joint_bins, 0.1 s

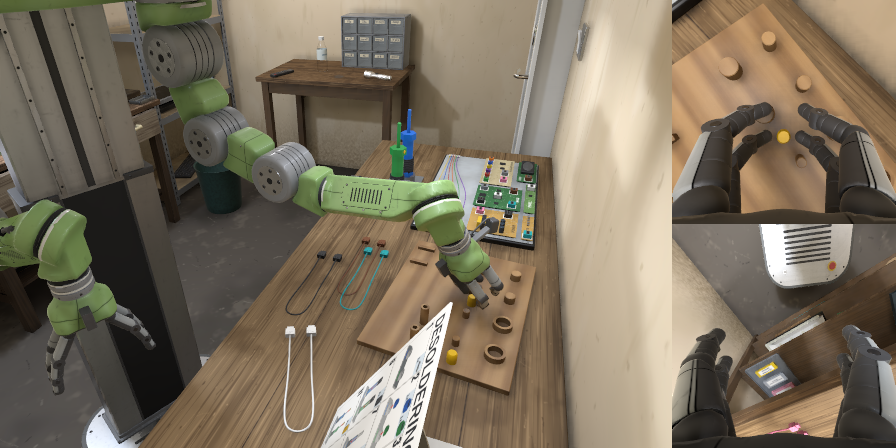R joints -15 -56 58 111 119 150 48, 272 -146 841, 0 0 -100, 9 100 0, 126, tips 18 -74 147, 18 74 147, -18 74 147, -18 -74 147. L joints 15 19 44 35 126 97 -63, 632 451 846, 16 47 -87, 94 -33 0, 29, tips 19 23 146, 18 -22 147, -18 -22 146, -18 22 147. Torso joints 679. Base. Camera 959 -232 1427, -63 58 -51, 69 72 -3

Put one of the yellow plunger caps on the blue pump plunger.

128 128 128 128 128 128 128 255 128 128 128 128 128 128 128 128 128 128 128 128 128 128 127 128 128 127 129 58 128 128 128 128 128 128 128 128 128 128 128 128 128 128 128 128
